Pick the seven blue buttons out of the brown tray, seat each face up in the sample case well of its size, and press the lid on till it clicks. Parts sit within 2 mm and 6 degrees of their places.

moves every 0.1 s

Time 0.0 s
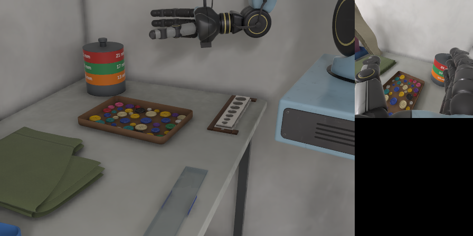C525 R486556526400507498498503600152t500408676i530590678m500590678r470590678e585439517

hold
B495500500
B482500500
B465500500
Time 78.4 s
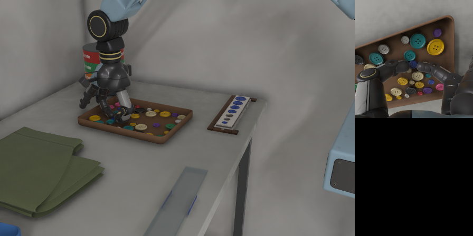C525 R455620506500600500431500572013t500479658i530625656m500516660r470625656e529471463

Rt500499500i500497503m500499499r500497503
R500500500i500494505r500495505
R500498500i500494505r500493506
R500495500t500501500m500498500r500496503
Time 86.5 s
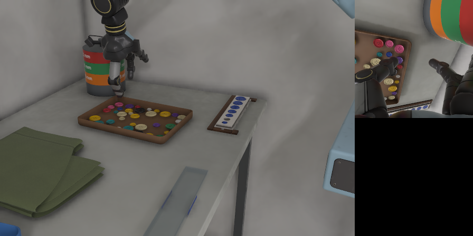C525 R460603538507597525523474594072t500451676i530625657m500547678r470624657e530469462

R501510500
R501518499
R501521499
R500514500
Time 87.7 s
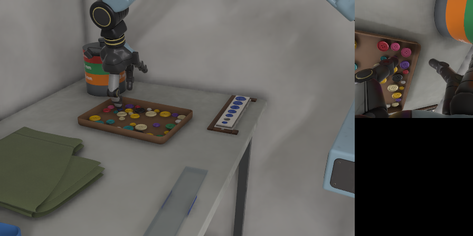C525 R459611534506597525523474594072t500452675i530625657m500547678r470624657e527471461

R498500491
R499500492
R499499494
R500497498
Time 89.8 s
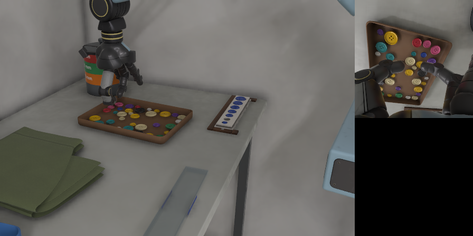C525 R456610517500600501525499597032t500469657i530625657m500524660r470624657e533468467

Rt500506501
Rt500505500
Rt500504500
Rt500504500
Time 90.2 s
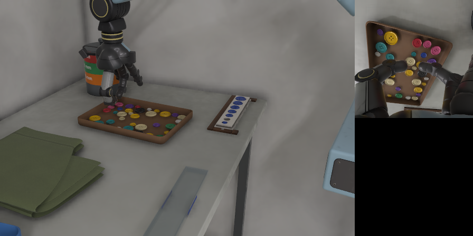C525 R456610517500600501524499597022t500474658i530625657m500520660r470624657e533468467

R501499501500501500500t500499500m500504500
R503493506502503499500t500494500m500508500
R505487512504506498500t500490500m500511500
R508485519507511496500t500489501m500512501e498497491
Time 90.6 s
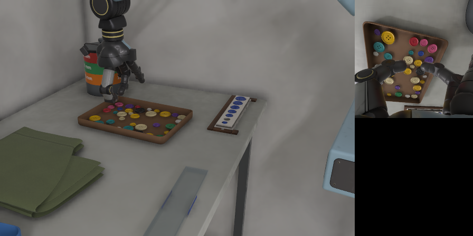C525 R456608518501600503527497596029t500473658i530625657m500525660r470624657e534467466

R511488525509514495500t500488506m500512506e494500490
R513492529510515495500t500488511m500511511e490504487
R512495528510515496500t500489514m500509514e488506486
R511497526510514496500t500491512m500504510e488507488
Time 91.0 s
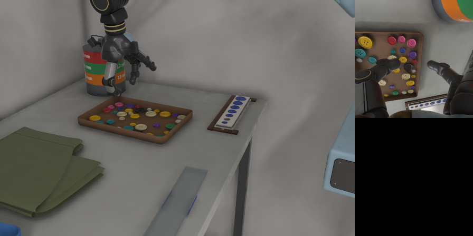C525 R461604530510598514546483587062t500457668i530625657m500542671r470624657e531468462

R509499522509511497500t500495507m500505506e489507490
R505500512506506498500m500503503
hold
R500499500
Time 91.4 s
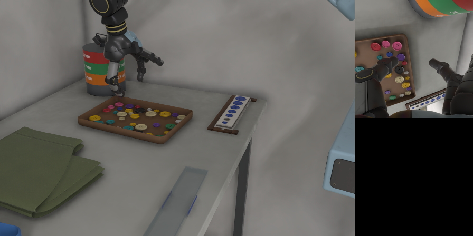C525 R464603536514597521554474580073t500451676i530625657m500547678r470624657e528470459

hold
Rt500500499
R501506500t500499500
R502517500t500499500
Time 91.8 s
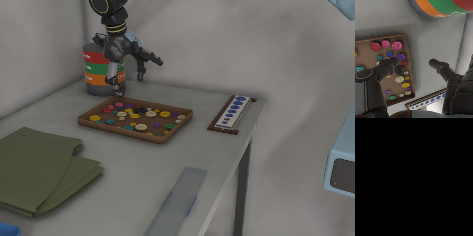C525 R464604536515597522554474580073t500451675i530625657m500547678r470624657e528470459

R502522501
R501518501
R500510500
R500505499
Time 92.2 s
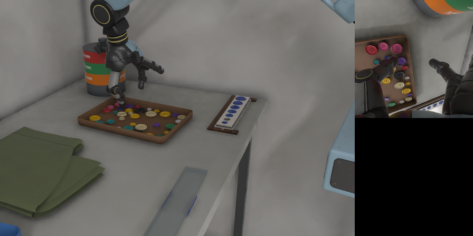C525 R465611536515597521554474580073t500451676i530625657m500547678r470624657e525473460

R498503498
R497501495
R495500493
R495500492
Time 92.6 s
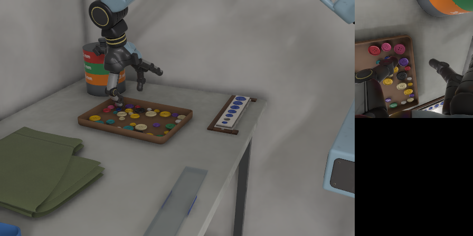C525 R463612534515597522554474580073t500451676i530625657m500547678r470624657e524474459

R495500492
R495500492
R496499494
R498499497
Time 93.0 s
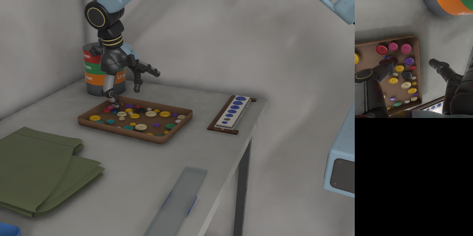C525 R461612531515597522554474580073t500451676i530625657m500547678r470624657e524474457

R500494500
R500487500
R500486500
hold
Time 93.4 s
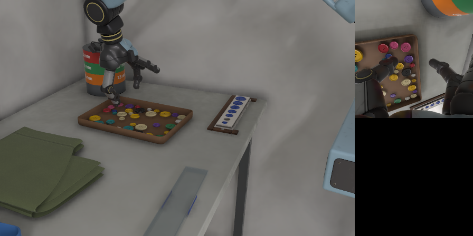C525 R461608531515597522554474580073t500451676i530625657m500547678r470624657e525472457

hold
hold
hold
R499492498499500501500t500503497m500498498
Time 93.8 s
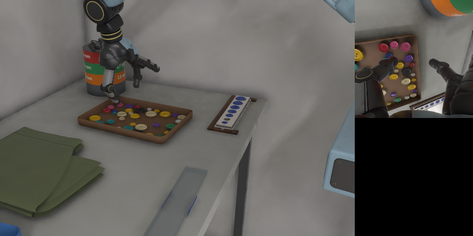C525 R461607531515597521554474580073t500451675i530625657m500547678r470624657e525472456

R496485494497500502500t500506492m500494493
R491483487493501505500t500509487m500492488
R486489481489501507500t500510485m500491485
R483501479487501508500t500510489m500491489
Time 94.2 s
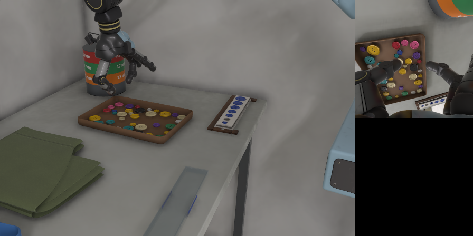C525 R458602526509599513556484581053t500460664i530625657m500537666r470624657e529468459

R484512480488501508500m500490494
R489521486491501506500t500504498m500490498
R494521492495500504500t500503500m500490500
R499514497t500503501m500495500
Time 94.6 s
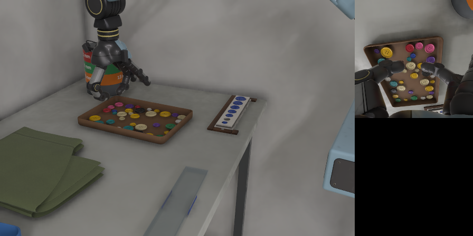C525 R453609520501600501557498582032t500469657i530625657m500524660r470624657e530471464

R499505499499500501500t500505502m500495500
R500500500t500506501
Rm500497500
Rt500504500
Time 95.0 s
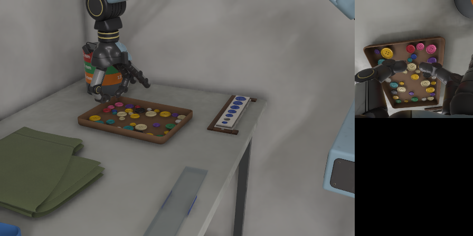C525 R453610520500600501558499582023t500474658i530625657m500520660r470624657e529471465

Rt500504500
R501502500500501500500t500500499m500500499
R501508500500505500500t500501500m500501500
R500514499500509500500
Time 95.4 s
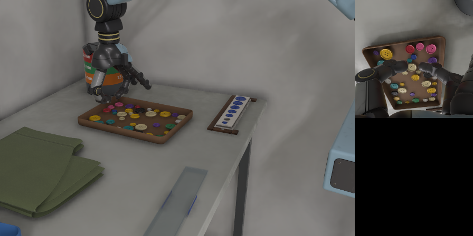C525 R453611520500600501561499579021t500476658i530625657m500520660r470624657e529471465

R500518499500511500500t500501500
R500518499500510500500m500501500
R500516500
R500514500500502500500
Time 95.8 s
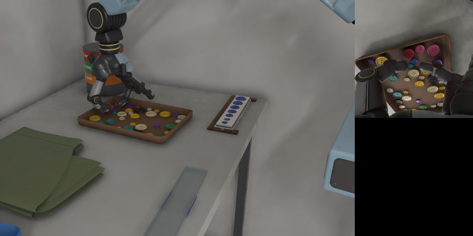C525 R453618520501600501569499572022t500476658i530625657m500521660r470624657e526475465

R500510499
R500506500
hold
hold
hold
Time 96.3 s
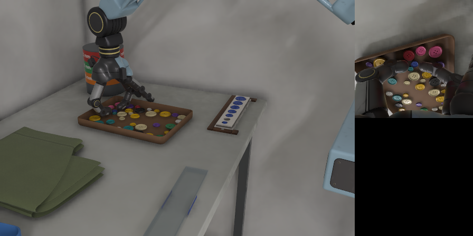C525 R453620520501600500570499572021t500477657i530625657m500521660r470624657e525477465

Rt500503500m500496500
R501501501t500504500m500495500
Rm500495500
Rt500504500m500495500
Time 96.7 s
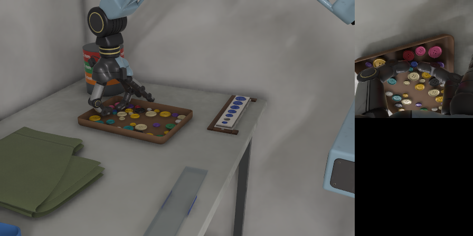C525 R453621520501600500570499572014t500480657i530625657m500517660r470624657e525477465

Rm500495500
Rt500503500m500495500
Rt500499500m500499500
R500500500i500497503m500499499r500498502
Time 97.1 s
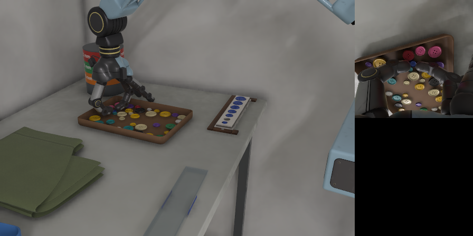C525 R453620520501600500570499572010t500480658i530625657m500514660r470624657e525477465

Ri500495505r500495504
R500498500t500501500i500494505m500498499
R500495500t500502500i500497502
R500489500r500496503
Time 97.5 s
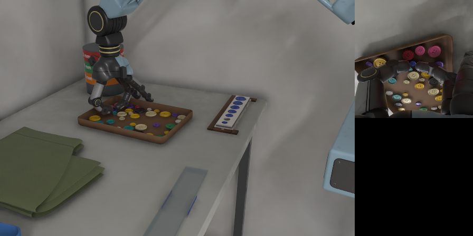C525 R453619520501600501570499572010t500480658i530616665m500514660r470619661e525476465

R500484500i500503497e508491500
R504478498500501501500
R511473496501502501500i500505496
R520470492503503505500r500499501
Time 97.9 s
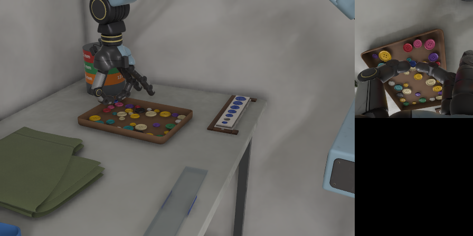C525 R454612519500600501571499571010t500481658i530615666m500514660r470616664e529470464

R529474489505504510500e533457476
R536480487507506515500e541454476
R537485486508506517500
R538488486508507517500
